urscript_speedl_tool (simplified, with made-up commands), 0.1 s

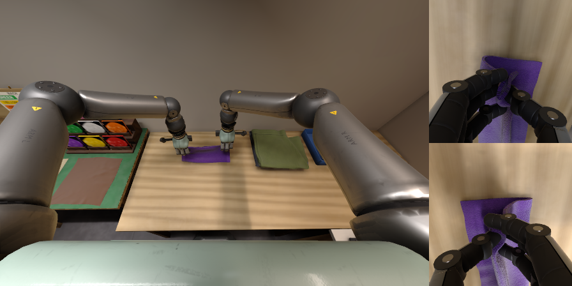R 63 646 472, 1 100 0, 4 0 -100, 2, tips 0 -8 143, 23 -9 141, 0 12 149, -23 2 146. L -162 643 445, -1 100 9, -3 -9 100, 3, tips 0 12 146, 23 -1 145, 0 -9 149, -23 2 144. Base. Head 0 52. Camera 1489, 0 79 61, 100 0 0

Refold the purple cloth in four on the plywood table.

right: speedl(in_tool([-0.003, 0.001, -0.002, 0.00, 0.00, 0.00]), a=5)
right: rq_move(255)
right: set_thumb([0.000, 0.000, 0.000])
right: set_index([0.000, 0.000, 0.000])
right: set_middle([0.000, 0.000, 0.000])
right: set_ring([0.000, 0.000, 0.000])
left: speedl(in_tool([0.004, 0.001, -0.002, 0.00, 0.00, 0.00]), a=5)
left: rq_move(255)
left: set_thumb([0.000, 0.000, 0.000])
left: set_index([0.000, 0.000, 0.000])
left: set_middle([0.000, 0.000, 0.000])
left: set_ring([0.000, 0.000, 0.000])
set_base([0.000, 0.000, 0.00])
set_head([0.00, 0.00])
